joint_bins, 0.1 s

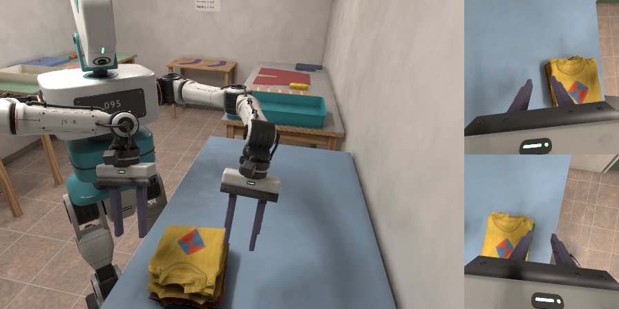R joints 113 20 -106 105 89 -85 128, 480 -88 172, 32 -17 -93, -69 -71 -10, 50. L joints 95 20 -90 52 102 -77 -12, 656 108 172, 17 -31 -94, -69 -72 11, 50. Torso joints 357. Base. Camera 1051 -218 691, -70 52 -49, 59 81 3

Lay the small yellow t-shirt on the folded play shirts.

130 133 129 132 130 126 127 138 129 136 130 138 128 126 130 139 128 128 128 128
